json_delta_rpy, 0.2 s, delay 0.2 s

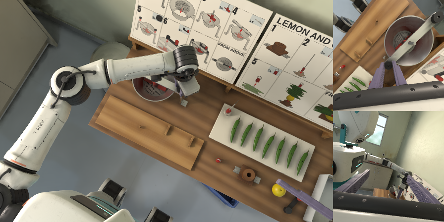R 331 -268 1265, 9 99 -7, 98 -8 16, 128. L 574 52 921, 1 0 -100, 55 83 0, 26. Base. Camera 283 -59 1915, 19 11 -97, 51 -86 0

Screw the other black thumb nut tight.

{"left": {"grip": 0.32}}
